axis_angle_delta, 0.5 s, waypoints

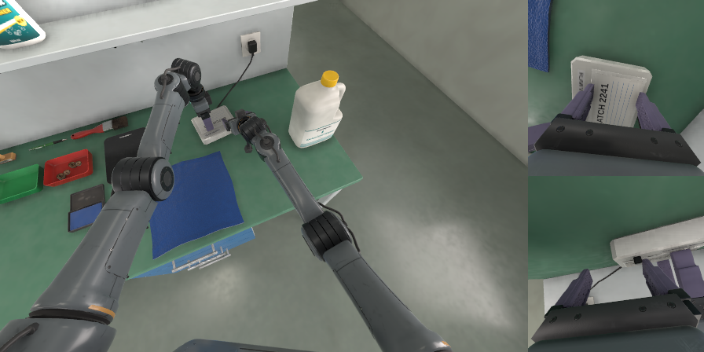R 730 161 56, 70 44 -57, -51 86 3, 89. L 718 287 48, 0 1 -100, 82 58 0, 76. Base. Camera 220 5 645, 41 4 -91, 9 -100 0

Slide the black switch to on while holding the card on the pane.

right position: 0.7 -1.1 0.0; rotation: -0.55 -0.12 -0.83 0.1; gripper: 8.9
left position: 0.0 0.0 -0.3; rotation: 0.57 -0.71 0.42 0.2; gripper: 7.3
base: 0.0 0.1 0.0
